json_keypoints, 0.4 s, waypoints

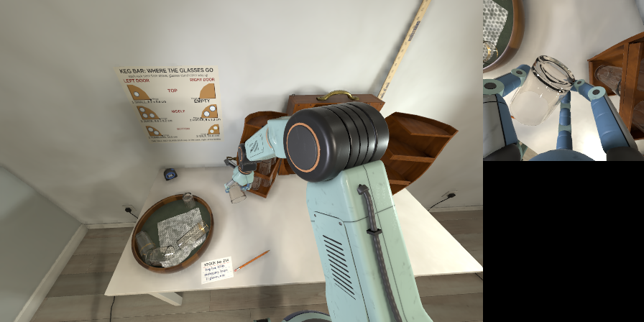R 535 190 172, 19 15 -97, 40 -92 -6, 43, tips 0 -63 145, 10 9 149, -9 10 149. Base. Head -3 43. Camera 53 206 784, 73 -4 -68, -5 -100 0
{"arm": {"points": [512.1, 172.8, 288.8, 522.5, 219.3, 174.2, 547.8, 161.3, 170.5], "thumb": [0.0, -62.5, 145.4], "index": [9.8, 9.3, 148.9], "middle": [-8.9, 9.5, 148.8]}, "base": [0.0, 0.0, 0.000], "head": [-0.050, 0.749]}

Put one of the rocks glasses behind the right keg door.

{"arm": {"points": [471.6, 35.1, 291.0, 517.4, 63.5, 181.1, 526.6, 16.1, 183.4], "thumb": [0.0, -39.8, 144.6], "index": [2.7, -6.2, 142.0], "middle": [-2.1, -6.2, 141.9]}}
